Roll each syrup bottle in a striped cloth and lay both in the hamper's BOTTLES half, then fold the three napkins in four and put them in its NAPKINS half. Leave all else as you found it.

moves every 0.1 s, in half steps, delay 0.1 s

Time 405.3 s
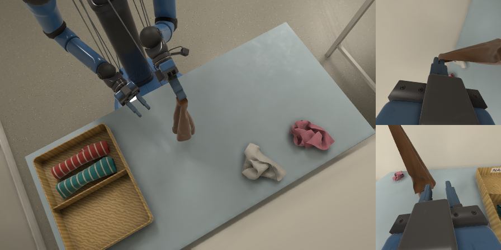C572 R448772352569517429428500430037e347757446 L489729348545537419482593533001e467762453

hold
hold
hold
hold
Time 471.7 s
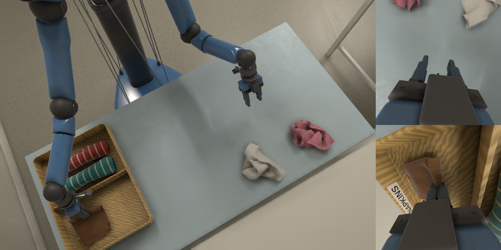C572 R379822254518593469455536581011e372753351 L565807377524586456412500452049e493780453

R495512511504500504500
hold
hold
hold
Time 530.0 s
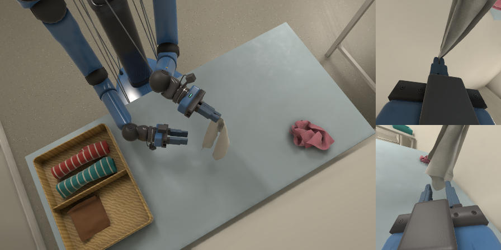C572 R489789330599514493501451413036e388783402 L519726329584514447549525583001e470769421

R481508506532506498500
R484504505535508497500
R486504506535508497500
R486504506532506498500
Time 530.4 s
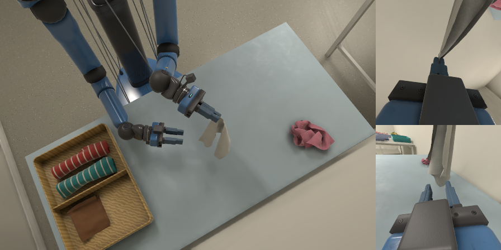C572 R485790331599514492495474404036e385784405 L520726329584514447549525583001e470769421

R487504507530506497500
R490504506529506497500
R491502504523504498500
R495500502512502499500
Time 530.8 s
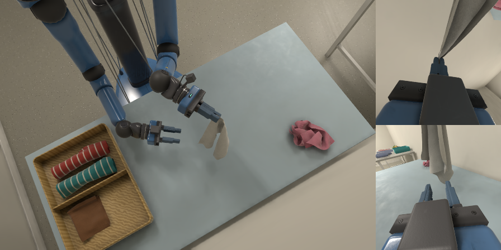C572 R483791333599514490491494401036e384785407 L519726329584514447549525583001e470769421

R500500500
hold
R500498500500500500500
hold
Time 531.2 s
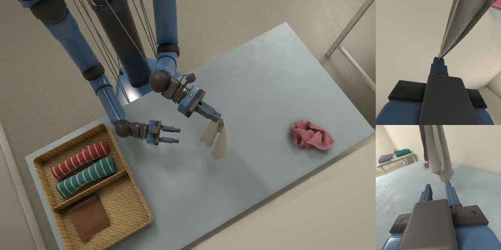C572 R482792333599514490490500400036e384785407 L519726329584514447549525583001e470769421

hold
hold
hold
hold
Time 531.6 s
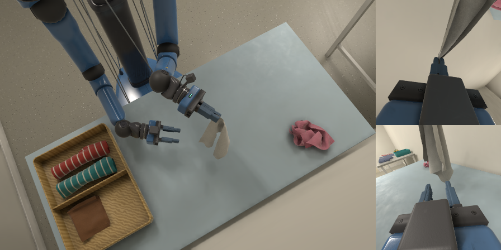C572 R482791333599514490490500400036e384785407 L519726329584514447549525583001e470769421

hold
hold
hold
hold
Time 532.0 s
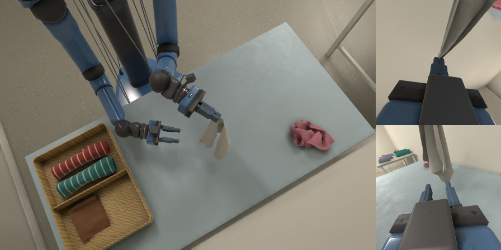C572 R482791333599514490490500400036e384785407 L520726329584514447549525583001e470769421

hold
hold
hold
hold
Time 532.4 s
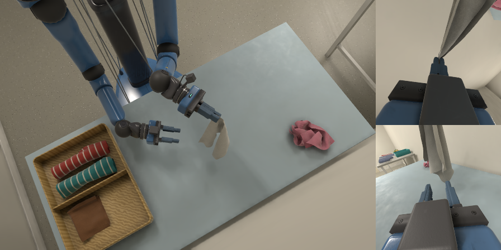C572 R482791333599514490490500400036e384785407 L519726329584514447549525583001e470769421

R511500496500506500500
R521500495500510500496
R532498494500514500500
R538496490500518500494
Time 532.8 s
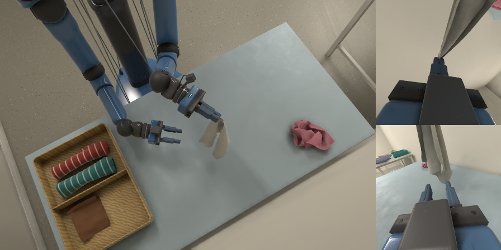C572 R485792332598514485485500401036e385785408 L519726329584514447549525583001e470769421

R544498489499518502500
R547498488499516502500
R544498489500514500500
R538498490498512499500
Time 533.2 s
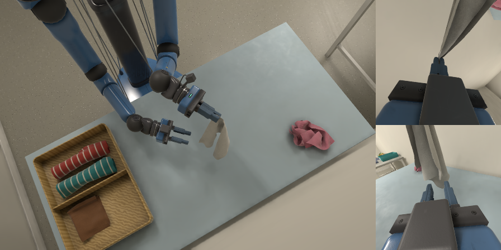C572 R494791330595515474474499403030e387784407 L519726329584514447549525583001e470769421

R534500490500508500500
R531502491
R528502489
R527504491
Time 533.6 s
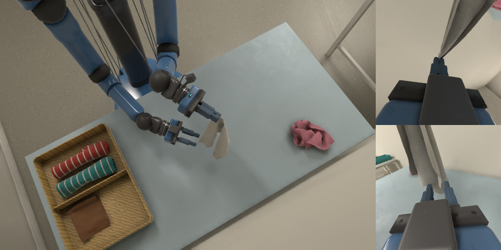C572 R502791327594514468468499405030e392783404 L519726329584514447549525583001e470769421

R522504491
R516504495
hold
hold
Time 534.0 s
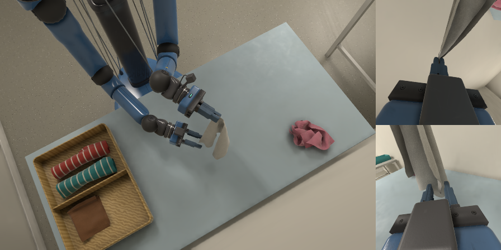C572 R507792325594515468468499405030e396782401 L520726328584514447549525583001e470769421

R500500500500500500489
R500500500
hold
hold
hold
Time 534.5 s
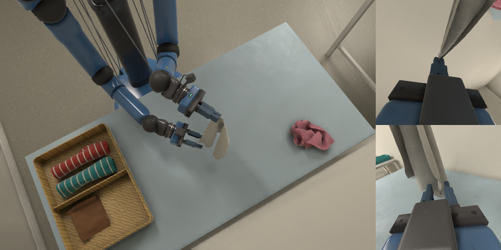C572 R507792325594515468468499405030e396781401 L519726329584514447549525583001e470769421

hold
R500498500500500500491
hold
hold
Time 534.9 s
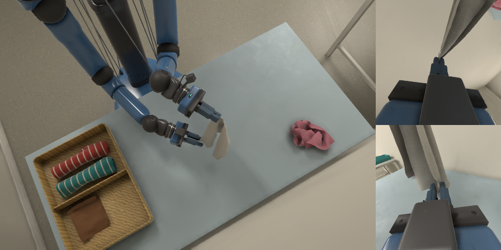C572 R507792325594515468468499405010e396781401 L519726329584514447549525583001e470769421

R499500502500500500495
R499500502500500500495
hold
hold
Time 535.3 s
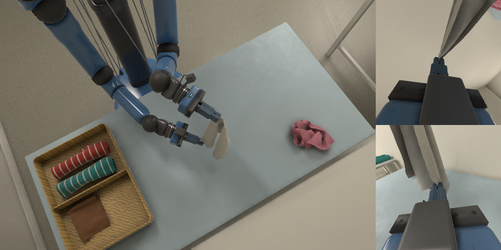C572 R507792325594515468468499405002e396781401 L520726329584514447549525583001e470769421

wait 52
R488496496495500506500 L498500504497500505500
R476490495490500511500 L496500504496500509500
R463484493487500516500 L493500505494500513500
R455480491486500520500 L491502509495498515500
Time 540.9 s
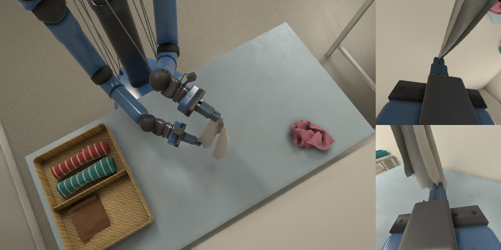C572 R503790324592520467468491406002e394782402 L519726329583517446547531583001e470769421

R450478488485500521500 L490502511494498517500
R445476488485500521500 L490502511492498516500
R445474488485500521500 L490502511492498516500
R447474489484500523500 L490502511493500519500
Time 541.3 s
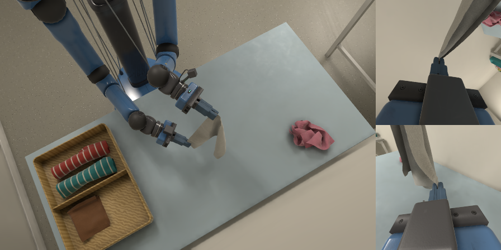C572 R492786322589529465471477407002e390783403 L517727331581523447542540582001e469769420

R448470492484500523500 L488502514492500521500
R449464494484500523500 L488504519491498522500
R449460494483500525500 L487506521488498523500
R449456494482500527500 L487506522488498523500
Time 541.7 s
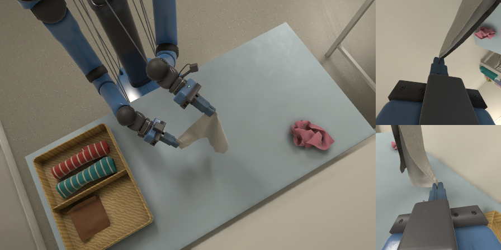C572 R479778320582541460477459412002e388784404 L514728335576533445533553578001e469768420

R446452495482500527500 L484508523490498524500
R446452495483500525500 L484508523489498526500
R450454497481500524500 L483508525489498526500
R451456500480500526500 L483508525489498526500
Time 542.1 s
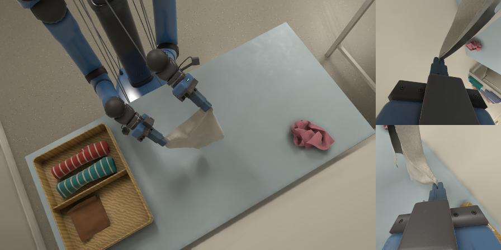C572 R469769319574549454486445418002e388783402 L511730340571541443522564574001e469769421

R453462501483500525500 L484510523490498524500
R456470503484500523500 L486512524488498523500
R461478507484500523500 L483516525488498523500
R465484512485500521500 L482524527490498524500
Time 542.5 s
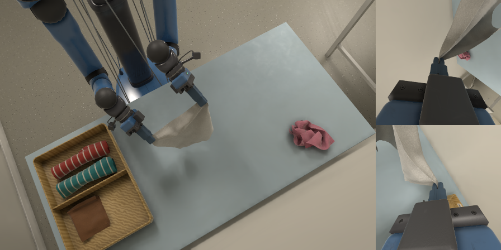C572 R458761320564556447497433426002e389783400 L507732345563548440509573568001e470770423

R465486516485500521500 L481532529491498522500
R462488517485500521500 L480538530491498522500
R462490517485500521500 L478544529490500524500
R464490518485500521500 L478546529488500523500
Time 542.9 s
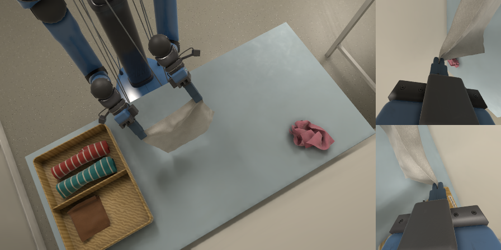C572 R450759323555559440509425435002e388783402 L503740351555554437495578562001e470775430

R466490519486500520500 L479546528489498521500
R469492518487500521500 L482546527491498522500
R470494514488500519500 L484542523492498521500
R476492512487500516500 L485538521493498519500
